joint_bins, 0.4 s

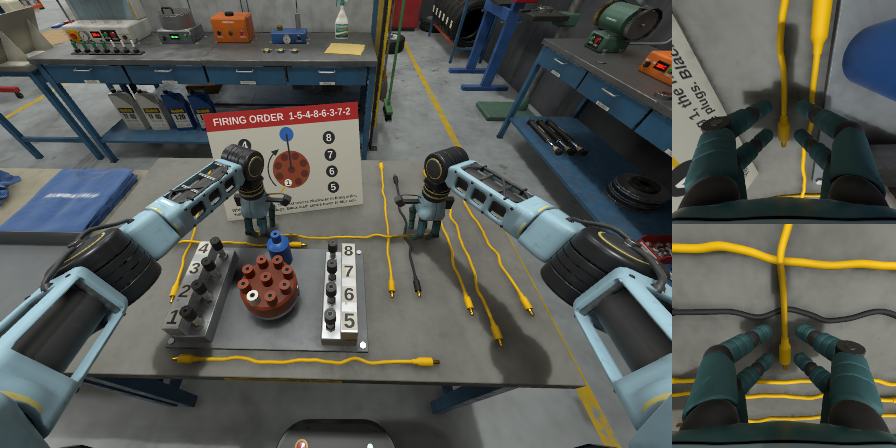R joints 67 29 -71 58 70 -85 26, 592 -235 35, 0 1 -100, 100 1 0, 23, tips 19 -20 131, 19 19 131, -19 19 131, -19 -19 131. L joints 65 21 -64 52 61 -88 23, 601 201 34, 0 1 -100, -100 6 0, 24, tips 19 20 131, 19 -20 131, -19 -20 131, -19 20 131. Torso joints 753. Base. Head 0 49. Camera 133 -1 590, 66 0 -75, 0 -100 0

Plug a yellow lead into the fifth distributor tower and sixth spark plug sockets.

124 124 128 121 126 133 125 50 128 128 129 128 130 129 128 131 130 128 126 129 125 125 127 121 126 134 125 30 128 128 128 128 127 128 128 127 128 128 130 128 128 128 128 128 128 128
